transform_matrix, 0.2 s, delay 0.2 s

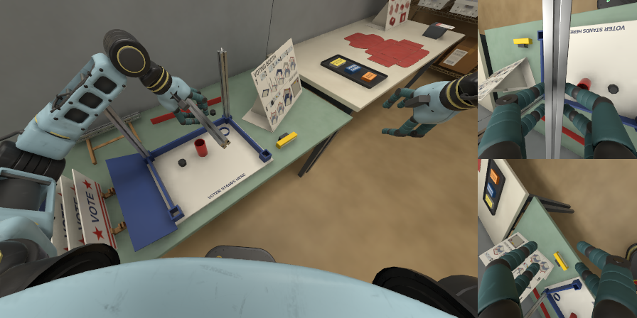R 487 -397 311, 52 -7 -85, -85 0 -52, 56, tips 19 -37 131, 19 36 131, -19 36 131, -19 -36 131. L 510 162 270, 27 -38 -89, -60 66 -46, 19, tips 19 14 129, 19 -21 131, -19 -22 130, -19 13 131. Base. Camera 124 5 609, 55 4 -83, 7 -100 0
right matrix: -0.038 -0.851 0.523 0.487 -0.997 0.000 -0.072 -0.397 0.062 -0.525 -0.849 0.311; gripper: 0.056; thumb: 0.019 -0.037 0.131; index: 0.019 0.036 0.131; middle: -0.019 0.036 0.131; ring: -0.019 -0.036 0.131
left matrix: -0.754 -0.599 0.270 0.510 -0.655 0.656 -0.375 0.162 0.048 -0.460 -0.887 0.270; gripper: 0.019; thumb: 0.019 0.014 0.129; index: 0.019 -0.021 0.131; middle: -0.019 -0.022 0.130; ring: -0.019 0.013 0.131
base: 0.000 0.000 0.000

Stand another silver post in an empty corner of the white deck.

right matrix: -0.038 -0.851 0.524 0.487 -0.997 0.000 -0.073 -0.397 0.062 -0.525 -0.849 0.311; gripper: 0.057; index: 0.019 0.037 0.131; middle: -0.019 0.037 0.131; ring: -0.019 -0.037 0.131
left matrix: -0.906 -0.164 0.390 0.510 -0.360 0.784 -0.506 0.079 -0.223 -0.598 -0.770 0.298; gripper: 0.004; thumb: 0.019 -0.010 0.116; index: 0.019 0.020 0.106; middle: -0.019 0.017 0.107; ring: -0.019 -0.024 0.103
